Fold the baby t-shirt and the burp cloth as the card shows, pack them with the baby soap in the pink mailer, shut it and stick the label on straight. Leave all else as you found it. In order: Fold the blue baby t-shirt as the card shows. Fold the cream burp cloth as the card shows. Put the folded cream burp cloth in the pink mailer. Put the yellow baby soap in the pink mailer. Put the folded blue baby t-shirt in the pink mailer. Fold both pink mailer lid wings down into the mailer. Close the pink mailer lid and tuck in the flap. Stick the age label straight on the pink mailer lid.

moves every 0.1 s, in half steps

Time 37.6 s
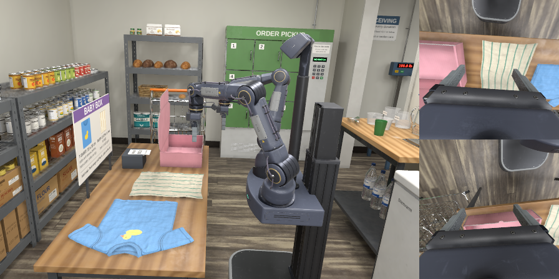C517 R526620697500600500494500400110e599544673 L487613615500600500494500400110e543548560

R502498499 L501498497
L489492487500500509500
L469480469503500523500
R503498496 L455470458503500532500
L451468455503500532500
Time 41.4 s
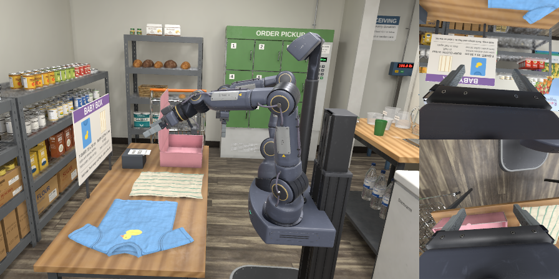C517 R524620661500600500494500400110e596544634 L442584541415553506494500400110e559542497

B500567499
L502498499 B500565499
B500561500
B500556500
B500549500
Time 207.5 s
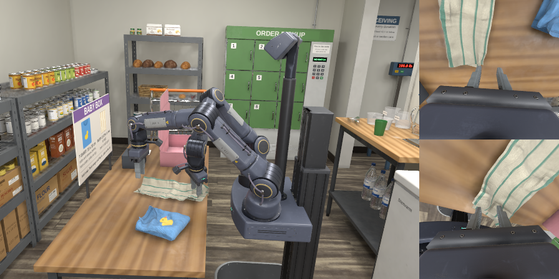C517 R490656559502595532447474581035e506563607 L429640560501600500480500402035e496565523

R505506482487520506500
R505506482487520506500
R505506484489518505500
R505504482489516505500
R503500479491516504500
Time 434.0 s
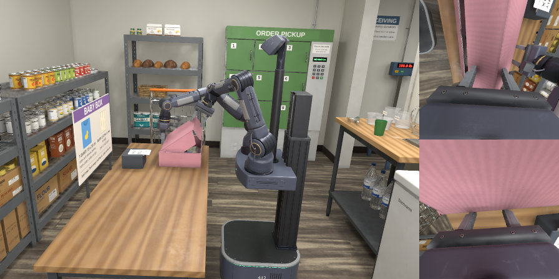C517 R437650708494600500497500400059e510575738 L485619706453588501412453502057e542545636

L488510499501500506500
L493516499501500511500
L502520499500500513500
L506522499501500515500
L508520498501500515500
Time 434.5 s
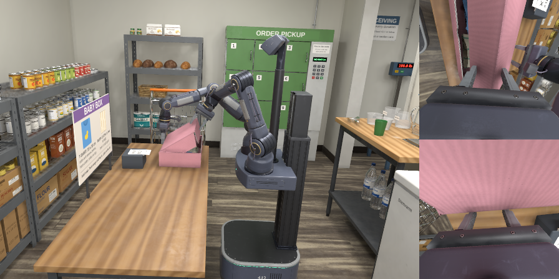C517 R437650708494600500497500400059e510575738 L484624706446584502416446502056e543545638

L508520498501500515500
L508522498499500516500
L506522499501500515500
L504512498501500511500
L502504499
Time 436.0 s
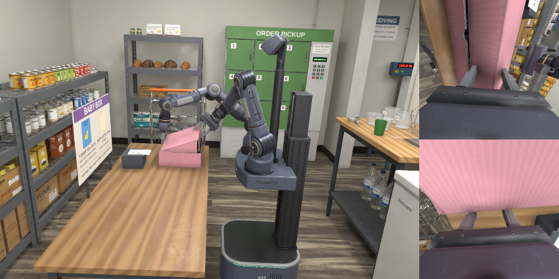C517 R437650708494600500497500400059e510575738 L488634706429570503430429501057e547545645

L502510499499500507500
L502510499500500504500
L502506499500500504500
hold
hold
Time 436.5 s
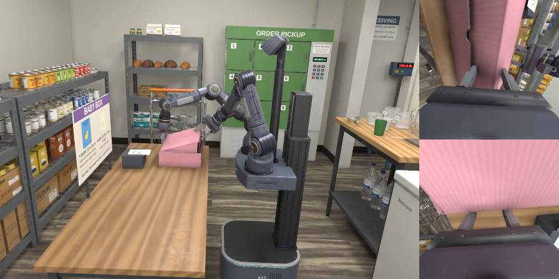C517 R437650708494600500497500400059e510575738 L488636706425566503434425502057e547545648

hold
L499498498501500493500
L500498500499500485500
L499498498499500480500
L502498499499500480507
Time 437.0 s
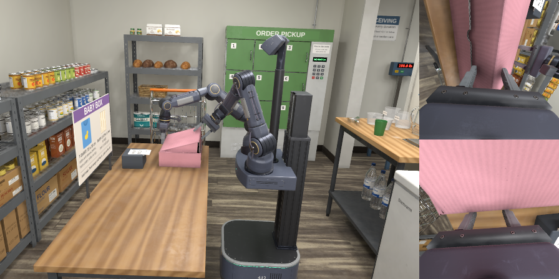C517 R437650708494600500497500400059e510575738 L489636706432573502427432502057e545545645

L506498499499498476500
L513500498499498467518
L521502498500500464500
L527504500499502467506
L525512501499502476500
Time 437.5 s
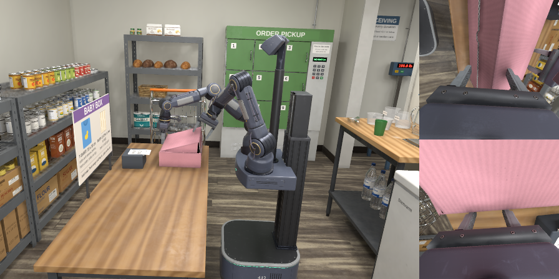C517 R437650707495600500497500400059e510574738 L492636706453588501412453502080e541546640

L522518500500500482500
L517520498499500489500
L509518500499500494500
L506516499500500496500
L504512500502500495500
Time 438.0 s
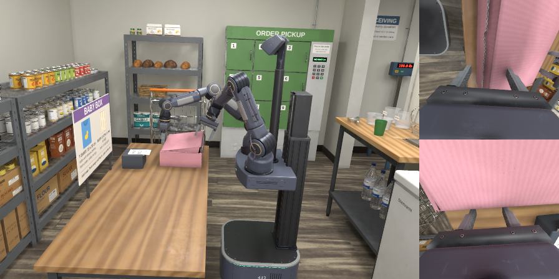C517 R437650707495600500497500400059e510574738 L495641706464593501407464502081e538548641

L504512500
L504512498
L504512498
L504510498
L502506499
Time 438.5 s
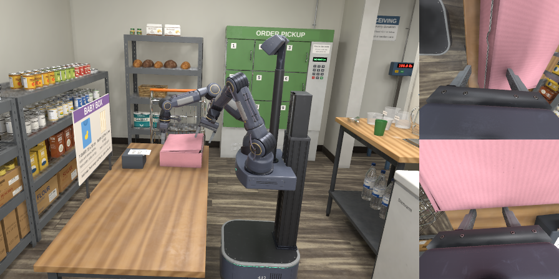C517 R437650708495600500497500400059e510574738 L496644706465594502406465502081e537548641

hold
hold
L502508499
L504514498
L504514498
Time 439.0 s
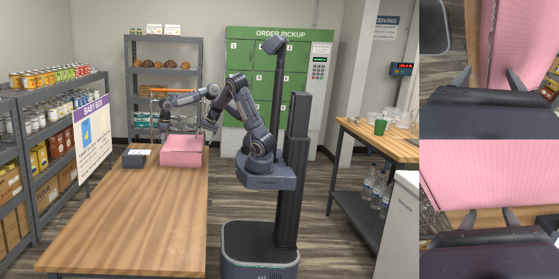C517 R437650708495600500497500400059e510574738 L496646706465594502406465502081e537548642

L502510499
L502510499
L502510499
hold
hold
hold
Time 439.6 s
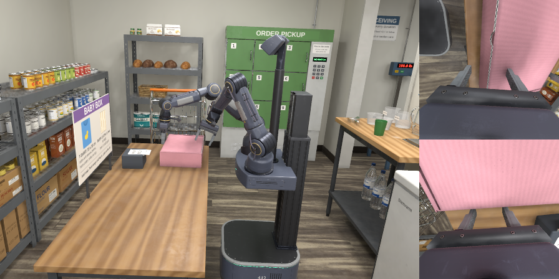C517 R437650708495600500497500400059e510574738 L496648706465594502406465502081e536549643

R497480499 L502480499
R496460500 L501460497500500500489
R499446503 L502444490500500504500
R502442508 L500438482499500507480
R504442512 L498436479500502509500
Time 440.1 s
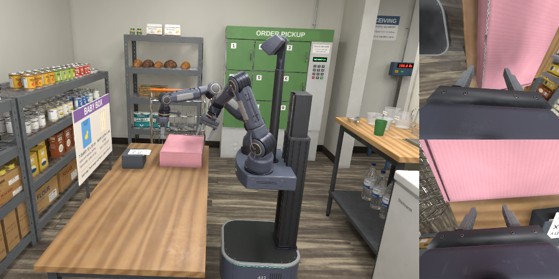C517 R436640709494600500497500400059e512573738 L496638704463593501407463502061e540546638

R504446512500498500497 L496440478500502509497
R507462519501484502500 L492458470501500506500
R512482528502470504500 L488476468501500506497
R513492531502464504500 L485486465
R513490531500464504495 L485488465500500504500
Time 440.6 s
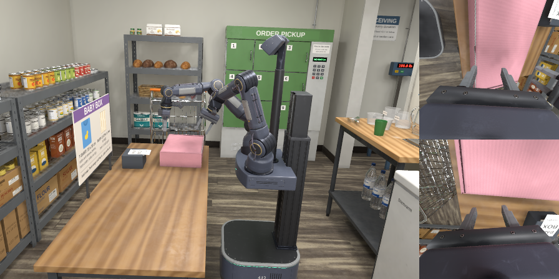C517 R438631715492600500516501401056e516568743 L493628696457590502410457503055e547544628

R512490530501464506500 L486488467500500504500
R512492532503462505500 L488488466500498504496
R512492530503462505500 L487488464500500504500
R513490531503462505495 L485486465501500506497
R515490530502464504500 L485486465
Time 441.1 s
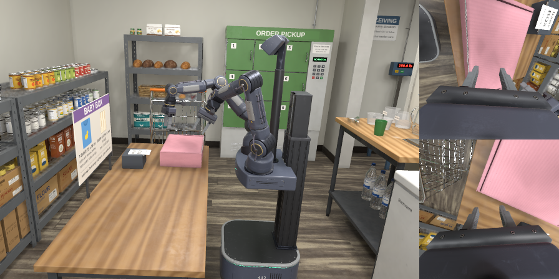C517 R441629723488599498550504413046e521564751 L489624686453588503412453503048e551543621

R513490531502462504497e515496535 L487488464500500504500
R511490530503462505500e516498537 L487488464498500505500
R512492530503464505500e518496531 L486486467498500505496
R515490530500464504500e520496526 L485486465500500504500
R512490530500464504495e519496524 L487486464501500506497
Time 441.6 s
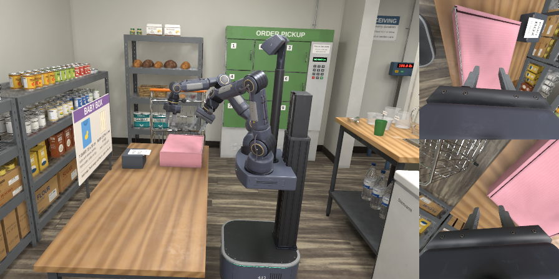C517 R444627732485599494576508436043e527563760 L484621677450586502414449503044e556543615

R512490530503462505500e517496525 L487488464
R514492529503462505497 L486486467500500504500
R515492530502462504500 L486486467500500504500
R515490530502462504497 L487486464500498504496
R512490530503462505500 L487488464500500504500
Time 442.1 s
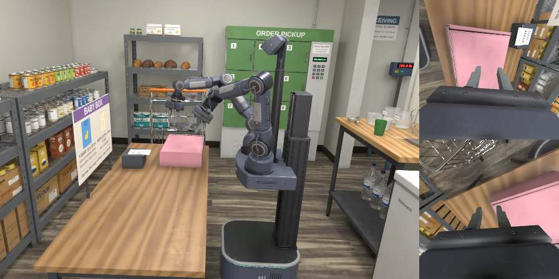C517 R447625740483598490594512467032e532562767 L480618668446584502416446503037e561543611

R513490531503462505500 L487488464501500506497
R515490530500464504500 L485488465501500506500
R514490529500466504500 L486486467500500504500
R508494516502478504500 L492490479
R504498504501492502497
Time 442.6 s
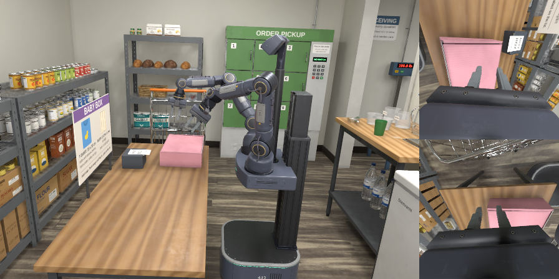C517 R450623747483598486599517497032e536561772 L476615659443582503418443503034e565544608

hold
hold
hold
hold
B498503500
B493513500
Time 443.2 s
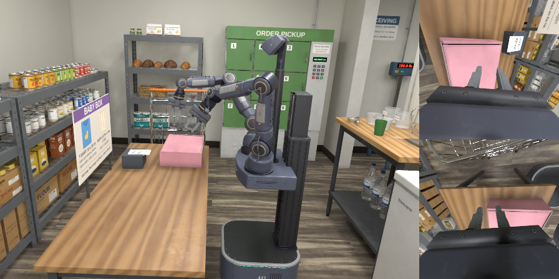C517 R450623747483597486599517497029e537561772 L476615659443582502418443503034e566544607

B486527500
B480539500
R503496492 B476548501
L503500496 B475551501
B476548500
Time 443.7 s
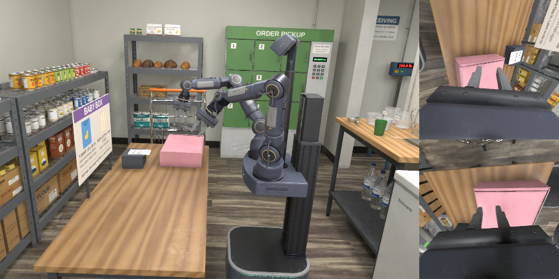C517 R460623724483597486598517498029e546561750 L486615637443582502418443502034e576544585

B479540500
B483531500
B491518500
hold
hold
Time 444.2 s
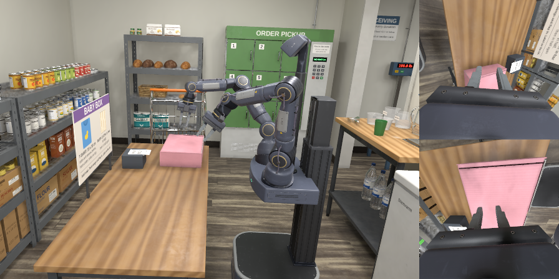C517 R466623710483598486598517497029e553561736 L493615622443582503418443502034e582544571

hold
hold
hold
hold
hold
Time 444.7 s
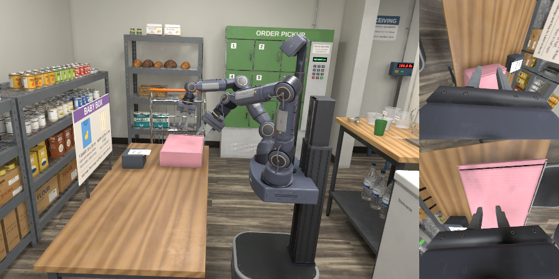C517 R466623711483598486598517497029e553561736 L493615623443582502418443503034e582544571

hold
L498500501
L490502507503504501500
L477506516506508504500
L461508524508510507500
L446512531512514510500
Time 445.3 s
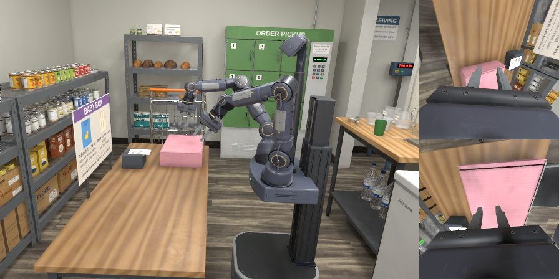C517 R466623711483598486598517497029e553561736 L487616626441580508420440505034e578544573

L437516536512518512500
L427518538514520515500
L418520538518520518500
L415522535520522522500
L414522534519522524500
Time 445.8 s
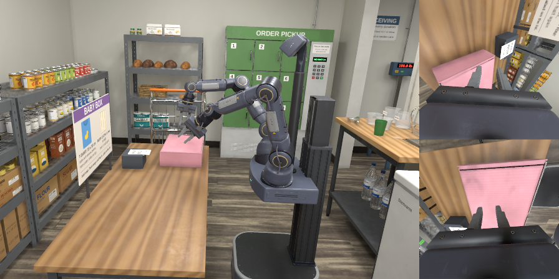C517 R466623711483597486598517497029e553561736 L466622636434569530430429509034e562546577

L414522529519522529500
L419524522517520530500
L428524513517518530500e430536517
L434524506518516531500e430542508
L443522497516514532500
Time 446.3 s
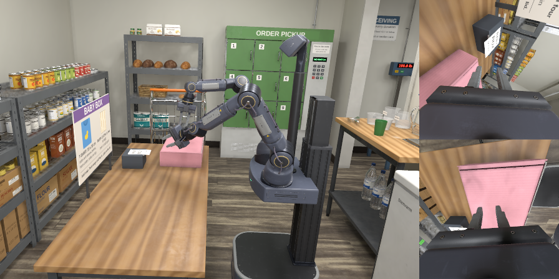C517 R466623711483597486598517497029e553561736 L445629642426544552453412507034e543555581

L455520495512512530500
L467520492511510526500
L475516490510508524500
L482512491507506519500
L489510492507504514500
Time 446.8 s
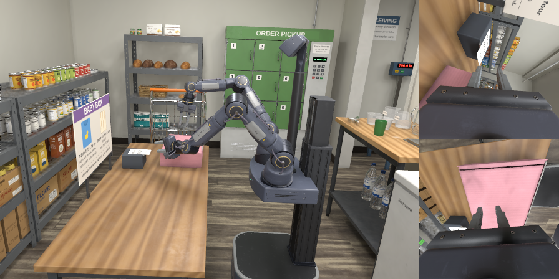C517 R466623711483598486598517497029e553561736 L436634640424521562475403502034e530566581

L495506494504502509500
hold
L502500499501500502500
hold
hold
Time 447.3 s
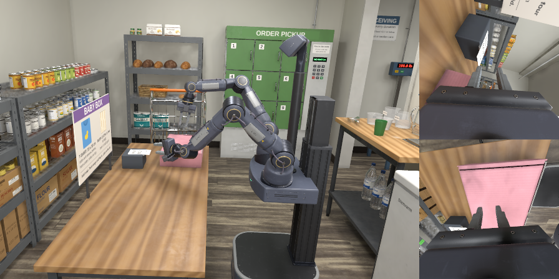C517 R466623711483598486598517497029e553561736 L435636639424516563479402499034e528568581

hold
L492514506
L484532512
L481542516
L481538516
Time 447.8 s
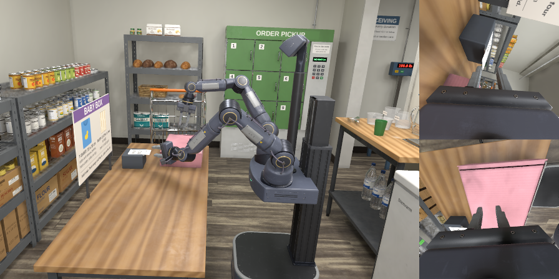C517 R466623711483598486599517497029e553561736 L432642641424516563479402499034e524573583

L481526516
L479514517
L480508519
L482506518
L483504515
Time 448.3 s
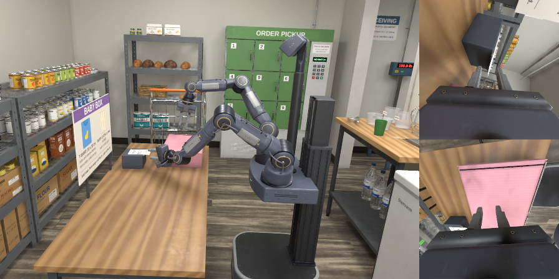C517 R466623711483598486598517497029e553561736 L426646646424516563479402500034e519579587

L485502514
L485502514
L486500512
L492500506
hold
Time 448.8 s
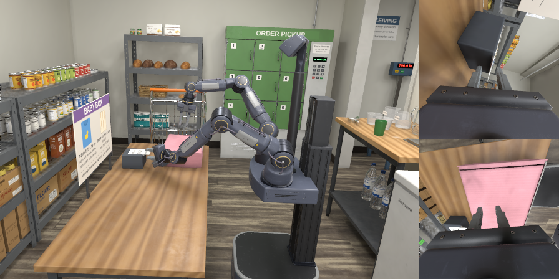C517 R466623711483598486598517497029e553561736 L421647650424516563479402499034e517583589

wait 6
L502498499500500500466
hold
hold
hold
hold
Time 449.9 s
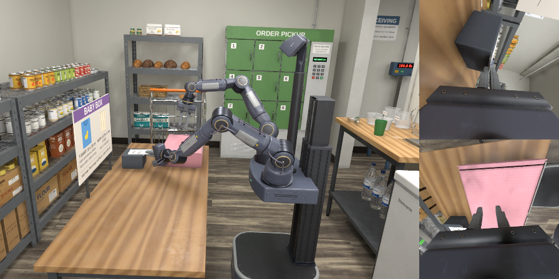C517 R466623711483597486598517497029e553561736 L421645650424515563480402499000e517582589

hold
hold
hold
hold
hold
L502506499
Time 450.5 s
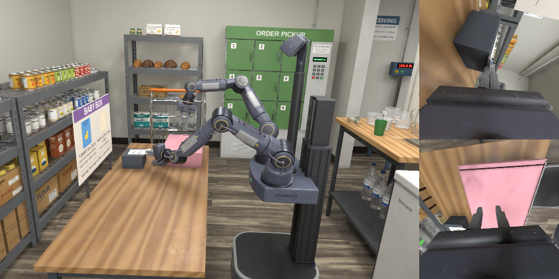C517 R466623711483598486598517497029e553561736 L421646650424514563481402499000e517582589

L502498499
L502494499
L502490499
L500488500
L500490500
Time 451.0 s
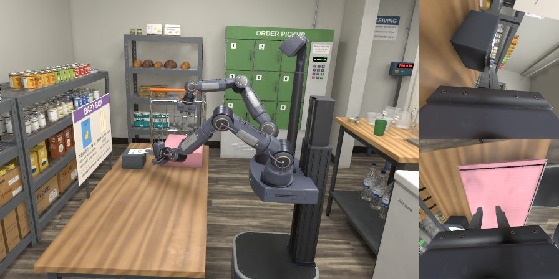C517 R466623711483598486598517497029e553561736 L421644650424516563479402500000e518581589

L500488500
L499488498
L499488498
L502488499
L502492499
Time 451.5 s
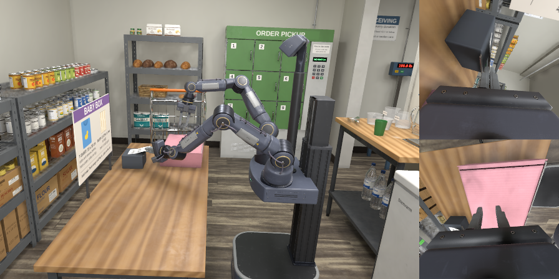C517 R466623711483598486599517497029e553561736 L421642650424516563479402500000e519579588

hold
hold
L502494499
L500490500
L500488500
